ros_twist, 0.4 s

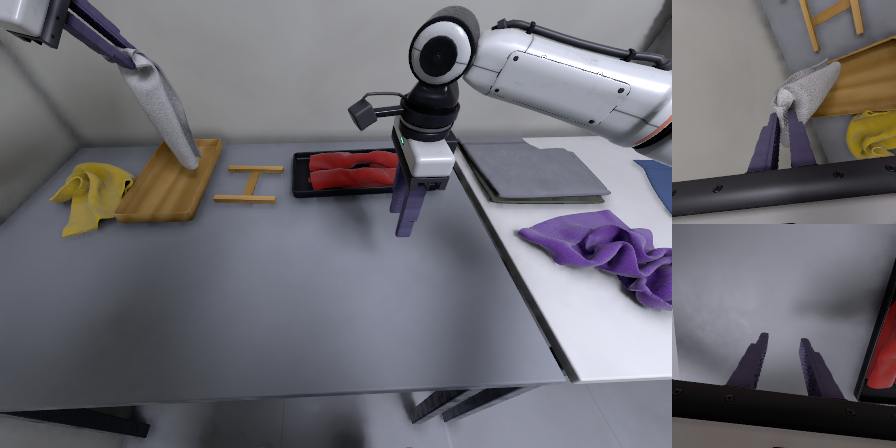R 475 -112 119, 0 0 -100, 100 4 0, 46. L 682 362 309, 66 -2 -75, -73 25 -64, 13. Base. Head 0 48. Camera 149 0 466, 67 0 -74, 0 -100 0

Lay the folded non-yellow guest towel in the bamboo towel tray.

right_twist: {linear: {x: 0.000, y: 0.000, z: 0.000}, angular: {x: 0.00, y: 0.00, z: 0.00}}
right_gripper: {position: 0.046}
left_twist: {linear: {x: 0.123, y: 0.086, z: -0.013}, angular: {x: -0.22, y: -0.27, z: 0.36}}
left_gripper: {position: 0.011}
cmd_vel: {linear: {x: 0.000, y: 0.000}, angular: {z: 0.000}}
head: {pan: 0.00, tilt: 0.00}
